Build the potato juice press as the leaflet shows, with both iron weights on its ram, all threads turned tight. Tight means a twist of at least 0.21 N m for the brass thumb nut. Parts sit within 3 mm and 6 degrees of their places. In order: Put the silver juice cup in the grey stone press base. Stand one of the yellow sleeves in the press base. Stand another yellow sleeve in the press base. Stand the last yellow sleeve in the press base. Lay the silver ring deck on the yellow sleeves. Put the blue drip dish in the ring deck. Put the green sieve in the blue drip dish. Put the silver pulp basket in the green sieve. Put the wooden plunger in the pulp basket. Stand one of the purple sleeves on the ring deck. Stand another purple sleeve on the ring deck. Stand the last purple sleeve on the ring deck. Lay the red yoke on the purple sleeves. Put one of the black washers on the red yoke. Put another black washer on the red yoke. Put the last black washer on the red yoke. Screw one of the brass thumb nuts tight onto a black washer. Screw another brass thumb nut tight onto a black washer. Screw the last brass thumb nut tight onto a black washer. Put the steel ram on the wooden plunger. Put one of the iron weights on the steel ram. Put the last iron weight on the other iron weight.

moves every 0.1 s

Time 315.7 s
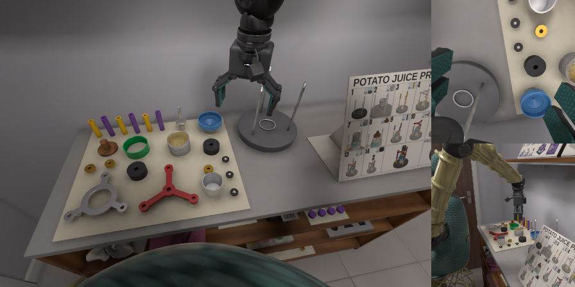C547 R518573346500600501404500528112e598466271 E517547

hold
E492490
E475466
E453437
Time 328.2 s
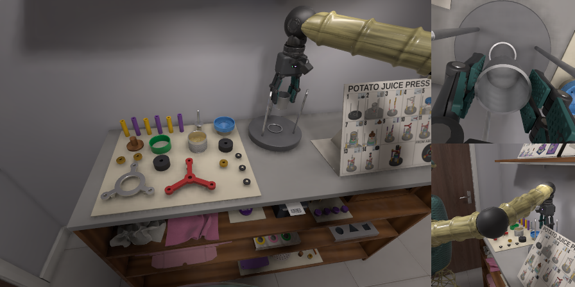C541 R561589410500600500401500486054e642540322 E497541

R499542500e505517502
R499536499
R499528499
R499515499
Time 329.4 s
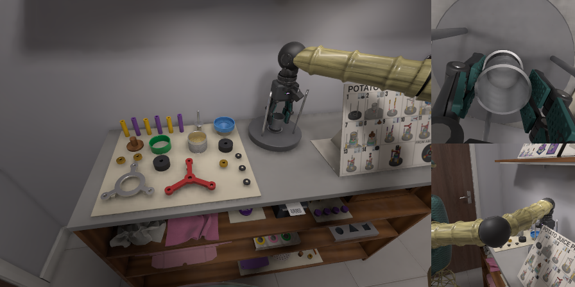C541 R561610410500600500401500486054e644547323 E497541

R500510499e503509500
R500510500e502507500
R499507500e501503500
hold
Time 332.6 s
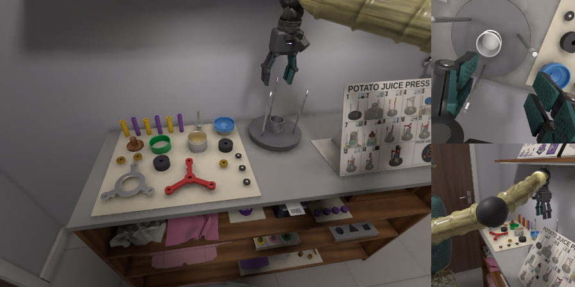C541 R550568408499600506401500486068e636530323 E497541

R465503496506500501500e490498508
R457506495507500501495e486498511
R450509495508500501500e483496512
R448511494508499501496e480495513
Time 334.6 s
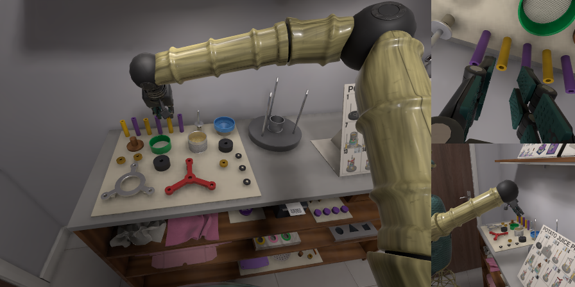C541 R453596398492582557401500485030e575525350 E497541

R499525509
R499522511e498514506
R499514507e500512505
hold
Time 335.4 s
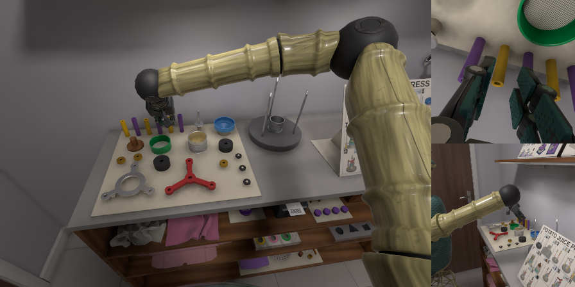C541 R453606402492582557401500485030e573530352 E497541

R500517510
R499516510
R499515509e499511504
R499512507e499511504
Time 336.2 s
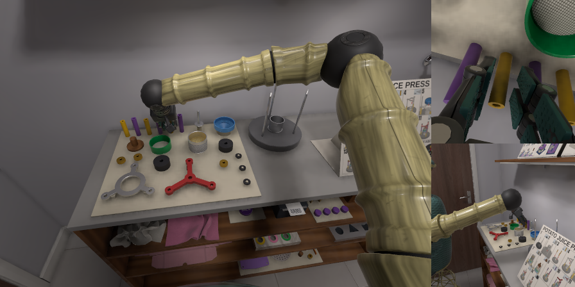C541 R452615408492582557401500485030e571536355 E497541

hold
hold
hold
hold
hold
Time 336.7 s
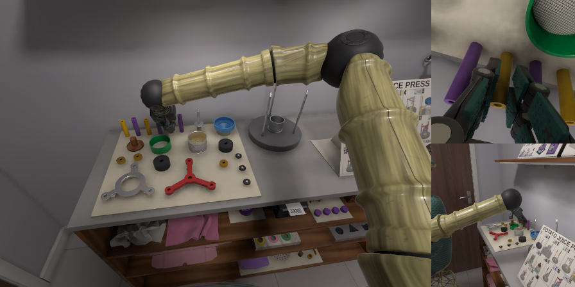C541 R452615408492582557401500485018e571536354 E497541

R500486499
R500471500
R500461499e505483493
R502460500499500500500e507485493
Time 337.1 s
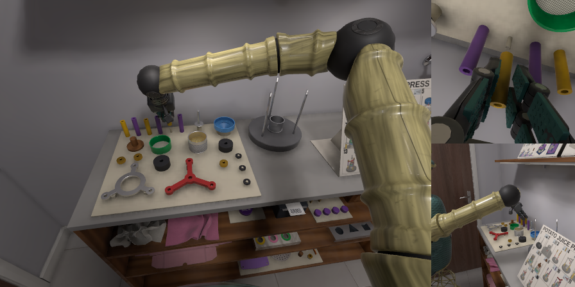C541 R452604408491582557401500485018e572531353 E497541

R509461502e512483491
R517461503e519482489
R527464503e527486488
R535469505e534489487
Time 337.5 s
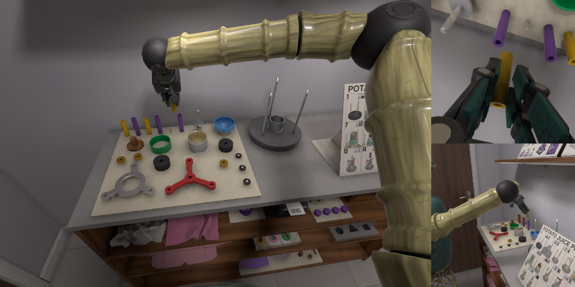C541 R462586409491582557401500485018e580523348 E497541

R542475507e539492486
R546478507e541494485
R548481506e542498484
R549482507e542499483
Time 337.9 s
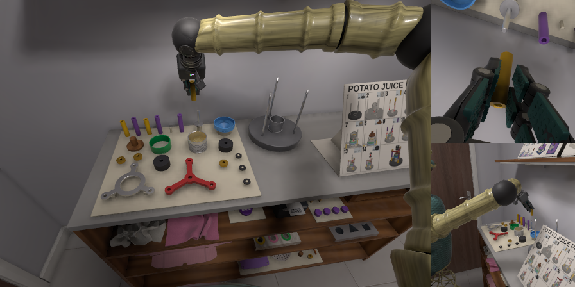C541 R482577412491582557401500485018e598521342 E497541

R550482507e542501482
R551482508e540501481
R550483507500501500500e538502480
R550482507e537503479
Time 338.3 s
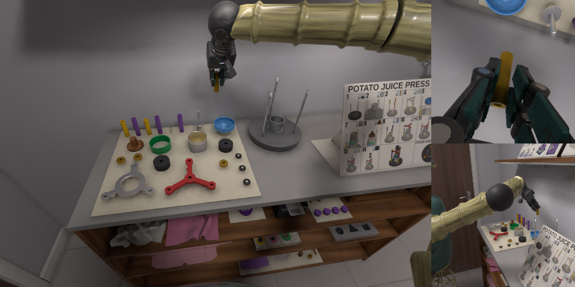C541 R504570415491582557401499486018e616522333 E497541

R550482507e535504479
R550483507e533505479
R550483508e531506479
R550483508e529506479
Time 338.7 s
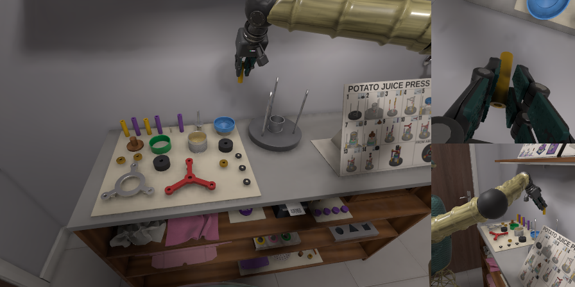C541 R526562419491582557401500486018e631524324 E497541

R550484507e528507479
R551486507e527508479
R552491507e527510479
R550496507e525513481
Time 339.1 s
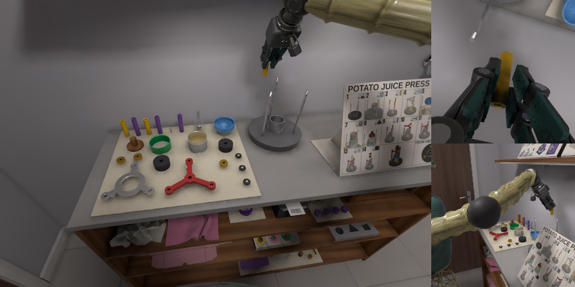C541 R548557422492582557401500486018e643528315 E497541

R540500506
R529501505
R516500502
hold
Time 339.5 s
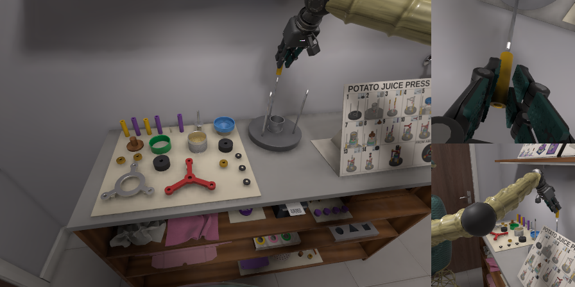C541 R559557424492582557401500486018e650532310 E497541

hold
hold
R499504501
R499509502
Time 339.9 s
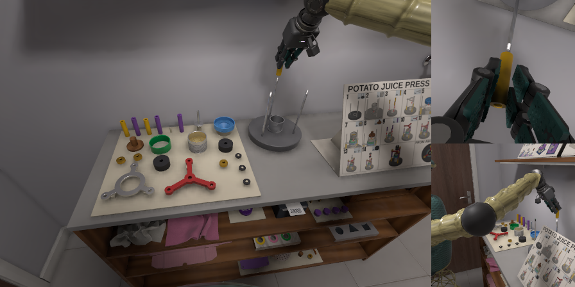C541 R559559424492582557401500486018e650532310 E497541

R499511502
R499512501
R499514500e503508501
R500519500e503510502
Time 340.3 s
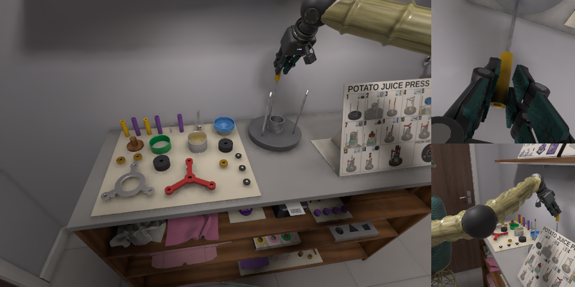C541 R559565424492582557401500486018e650534310 E497541

R500527500e504511501
R499533500e504512501
R499536500e504514502
R499537500e504514502
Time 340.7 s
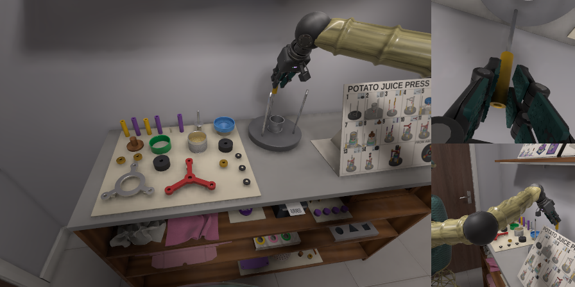C541 R559577424492582557401500486018e652539311 E497541

R499537500e503513502
R500537500e503513502
R499536500e503513502
R500536500e502514503
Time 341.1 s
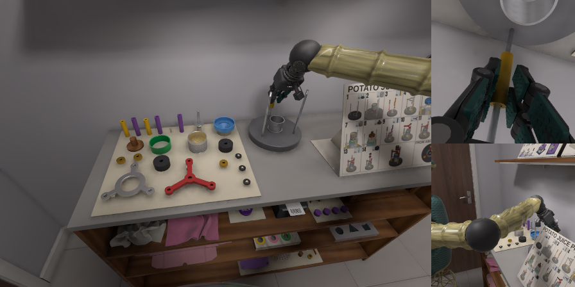C541 R559595424492582557401500486018e653545312 E497541

R500535500
R499532500
R499524500
R499516500
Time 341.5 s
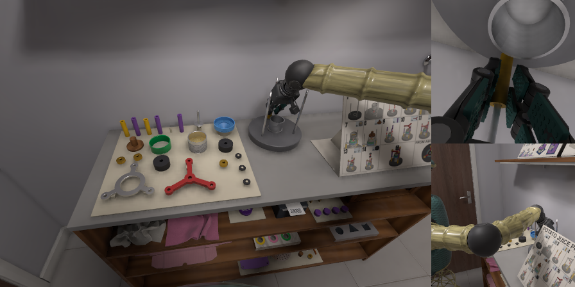C541 R559607424492582557401500486018e654549313 E497541

R499507500
hold
hold
R500500500500501500512
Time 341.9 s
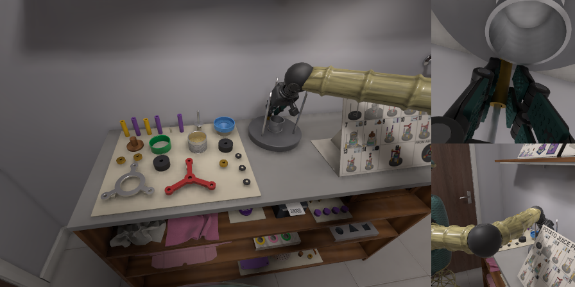C541 R559608424492582557401500486018e654550313 E497541

hold
R499500500500500500500
hold
hold
hold
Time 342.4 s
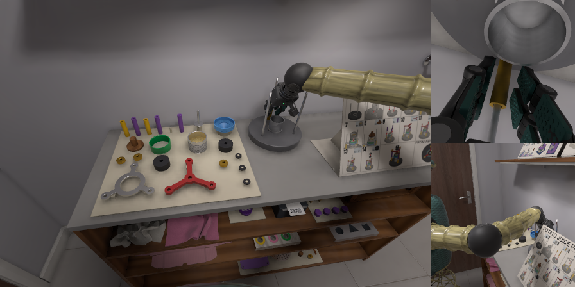C541 R559609424492582557401500486030e654550313 E497541

R501488492
R502476484e508495488
R502467480e509494486
R501466483e507492488
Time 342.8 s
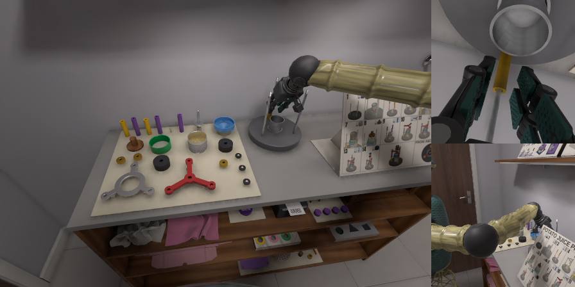C541 R560600419492582557401500487030e656548309 E497541

R500463490
R500461494
R500466497
R499471499
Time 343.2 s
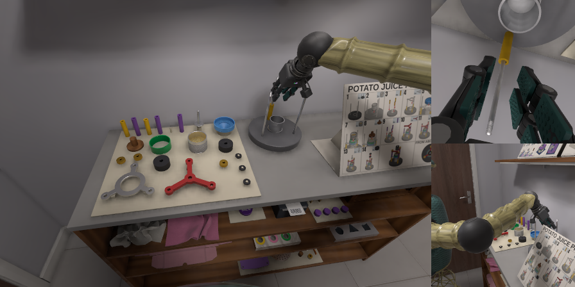C541 R560585416492582557401500486030e657542306 E497541

R497468500e496491501
R494459500
R487456498
R479459496
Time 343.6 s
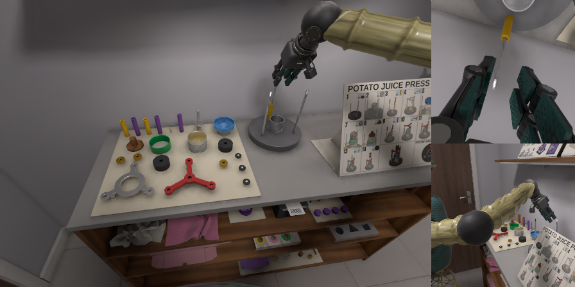C541 R557568415492582557401500486030e654536306 E497541

R476474496e486485510
R475489496e487491511
R471501496e485492513
R463504495e482491516
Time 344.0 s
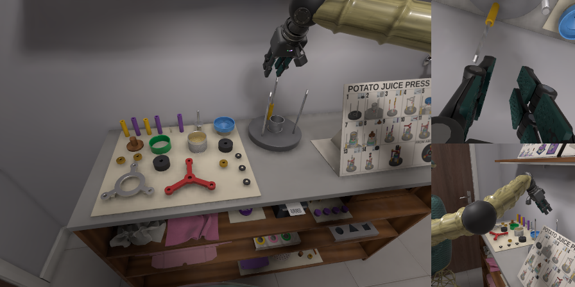C541 R546562413492582557401500487030e647530311 E497541

R454507493e477490520
R450511492500499500500e473490522
R449514492e471491523
R450515492e469493524
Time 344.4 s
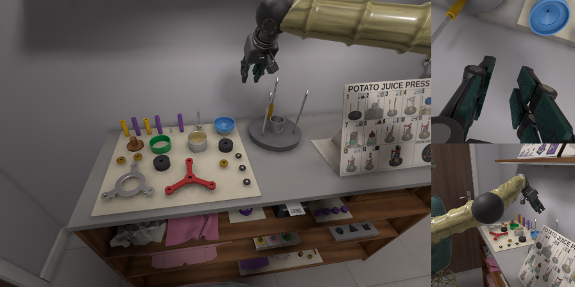C541 R526566410492582557401500486030e636526320 E497541

R449516491e467493524
R449517491e465493523
R450517492e464494523
R450517492e462496523
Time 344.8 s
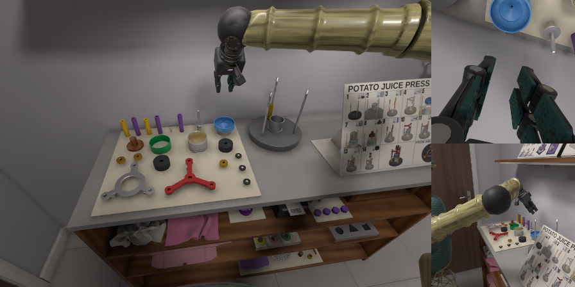C541 R504573407492582557401500486030e621523331 E497541

R450516492e461497522
R450517491e459498521
R450516491e458498520
R451516492e456500519
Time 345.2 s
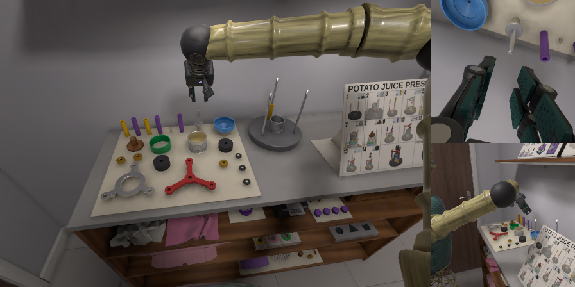C541 R483581403492582557401500486030e603521340 E497541

R450517492e455501518
R450517492e455502516
R450516492e454502514
R450516491500499500500e453504513
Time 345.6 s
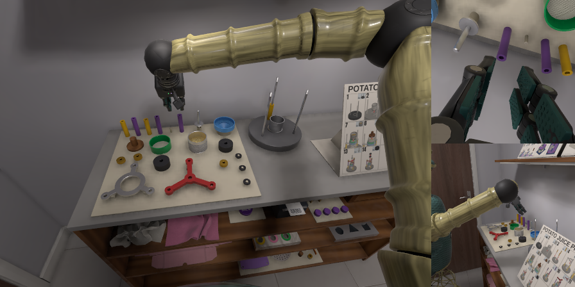C541 R461588399492582557401500486030e583522347 E497541

R450517492e453506512
R450518492e452508510
R452520495e453510509
R457523498e457513508
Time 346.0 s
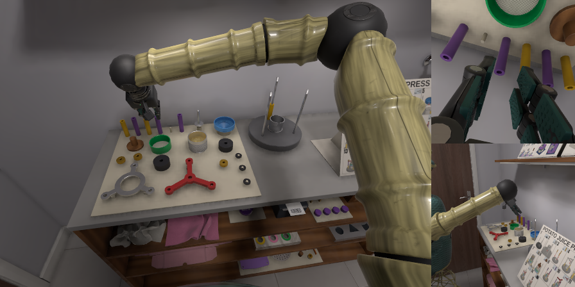C541 R440596396492582556401500485030e561525351 E497541

R469523503e469514507
R482522507e481513505
R494513506e493508503
R499504502e500504501
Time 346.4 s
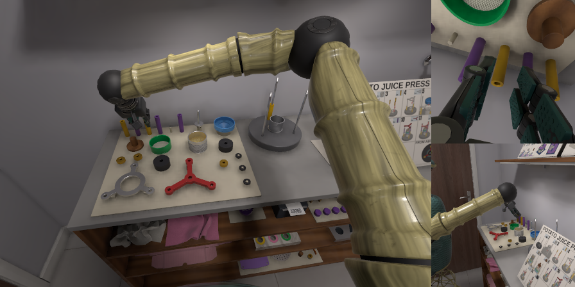C541 R430605398492582556401500485030e551530353 E497541

hold
hold
R501507504
R501514508
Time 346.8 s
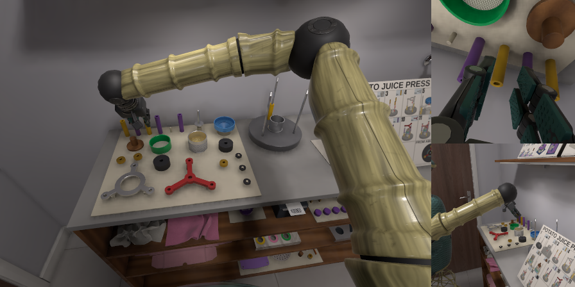C541 R430605399491582557401500485030e552531354 E497541

R500517511
R500517511e498513505
R500515509
R499512507
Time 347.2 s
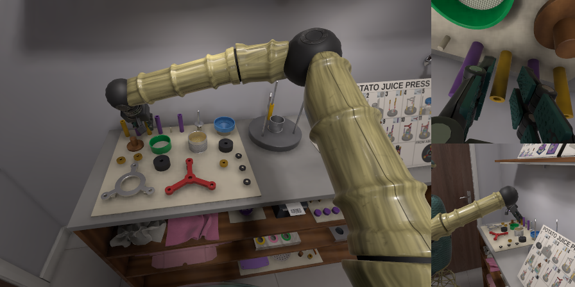C541 R430613403491582556401500485030e551536355 E497541

R499507504
hold
hold
R500499500500500500478
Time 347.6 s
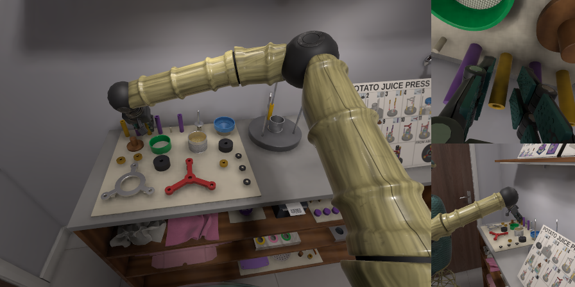C541 R430615404491582557401500485030e550537356 E497541

R500499500
hold
hold
hold
hold
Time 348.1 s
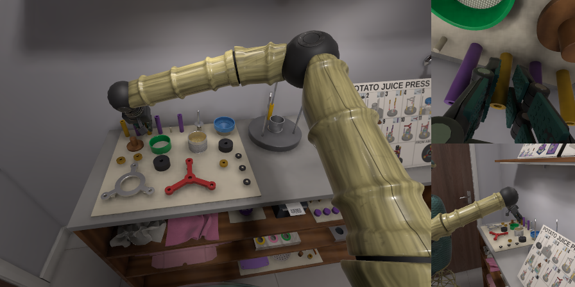C541 R430615404491582556401500485018e550537356 E497541

R500486500
R500471500e503488496
R500462499e504483494
R502462499e505482493
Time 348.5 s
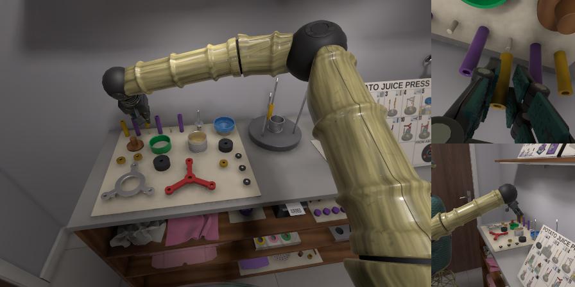C541 R430602404491582557401500485018e551532354 E497541

R508461499e511481493
R516462498e518482493
R526465497e528482492
R535471497e535485491
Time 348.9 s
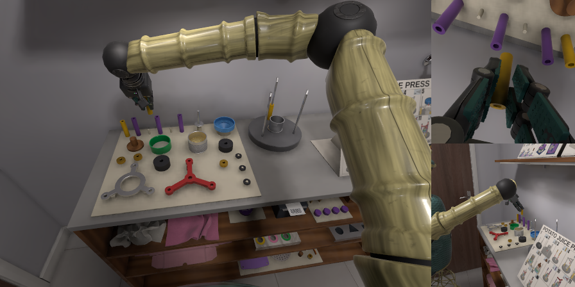C541 R439587403491582557401500485018e559524351 E497541

R542476496e541487490
R545480495e544490490
R548481495e547491488
R550484495e548494487
